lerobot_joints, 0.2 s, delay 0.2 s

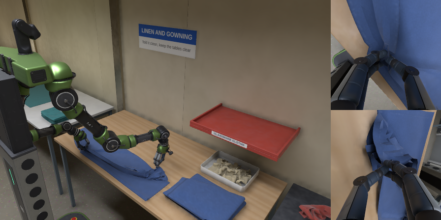R joints 19 27 64 5 -79 158, 555 -396 66, -47 0 -88, -88 -4 47, 0, tips 0 -2 144, 12 3 148, -12 0 145. L joints -1 -32 116 30 -40 132, 357 180 35, 21 0 -98, 83 -52 18, 0, tips 0 6 146, 12 -5 148, -12 -5 147. Torso joints 690. Base. Camera -414 -1325 1107, 67 60 -43, 67 -74 1
{"right_j1.pos": 19.0, "right_j2.pos": 26.7, "right_j3.pos": 63.6, "right_j4.pos": 5.4, "right_j5.pos": -79.3, "right_j6.pos": 158.3, "right_grip.pos": 0, "right_thumb_x.pos": 0.0, "right_thumb_y.pos": -1.8, "right_thumb_z.pos": 144.2, "right_index_x.pos": 11.5, "right_index_y.pos": 3.1, "right_index_z.pos": 147.6, "right_middle_x.pos": -11.5, "right_middle_y.pos": 0.1, "right_middle_z.pos": 144.8, "left_j1.pos": -1.3, "left_j2.pos": -32.0, "left_j3.pos": 116.1, "left_j4.pos": 29.9, "left_j5.pos": -40.0, "left_j6.pos": 131.8, "left_grip.pos": 0, "left_thumb_x.pos": 0.0, "left_thumb_y.pos": 5.6, "left_thumb_z.pos": 146.3, "left_index_x.pos": 11.5, "left_index_y.pos": -5.1, "left_index_z.pos": 147.7, "left_middle_x.pos": -11.5, "left_middle_y.pos": -5.2, "left_middle_z.pos": 147.3, "t1.pos": 689.7, "forward.pos": 0.0, "left.pos": 0.0, "turn_left.pos": 0.0}

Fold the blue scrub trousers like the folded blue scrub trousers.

{"right_j1.pos": 19.2, "right_j2.pos": 26.2, "right_j3.pos": 65.8, "right_j4.pos": 5.4, "right_j5.pos": -81.2, "right_j6.pos": 158.3, "right_grip.pos": 0, "right_thumb_x.pos": 0.0, "right_thumb_y.pos": 23.2, "right_thumb_z.pos": 127.1, "right_index_x.pos": 11.5, "right_index_y.pos": -21.6, "right_index_z.pos": 133.3, "right_middle_x.pos": -11.5, "right_middle_y.pos": -17.8, "right_middle_z.pos": 134.3, "left_j1.pos": -1.2, "left_j2.pos": -32.0, "left_j3.pos": 116.1, "left_j4.pos": 29.9, "left_j5.pos": -40.1, "left_j6.pos": 131.8, "left_grip.pos": 0, "left_thumb_x.pos": 0.0, "left_thumb_y.pos": -24.8, "left_thumb_z.pos": 126.6, "left_index_x.pos": 11.5, "left_index_y.pos": 20.3, "left_index_z.pos": 133.1, "left_middle_x.pos": -11.5, "left_middle_y.pos": 19.4, "left_middle_z.pos": 133.6, "t1.pos": 689.6, "forward.pos": 0.0, "left.pos": 0.0, "turn_left.pos": 0.0}
